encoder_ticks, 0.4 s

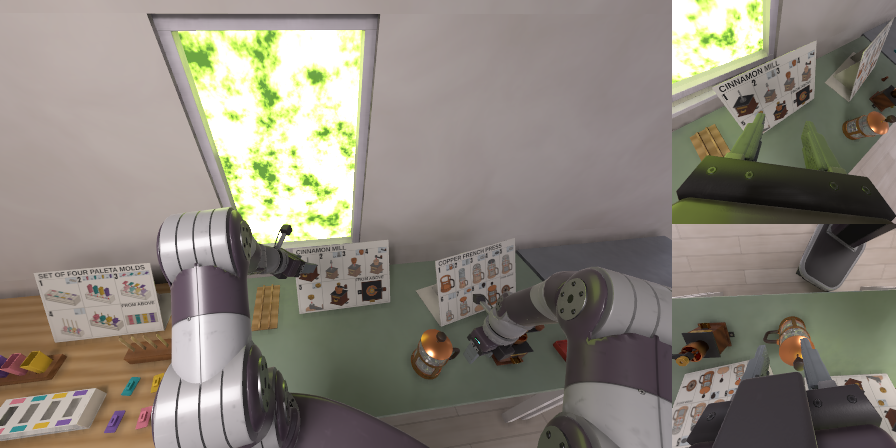R joints 6 21 34 98 0 28 137, 420 -227 1169, -1 0 -100, -61 80 0, 46. L joints 35 -7 51 104 -92 -33 -128, 446 310 1282, 67 -20 -72, -26 -97 3, 52. Torso joints 984. Base. Camera 21 32 1869, 71 28 -65, 37 -93 0
2118,2289,2434,3160,2046,2362,3604,46,2448,1969,2627,3233,1006,1668,591,52,984,0,0,2048

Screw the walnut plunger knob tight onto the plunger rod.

done
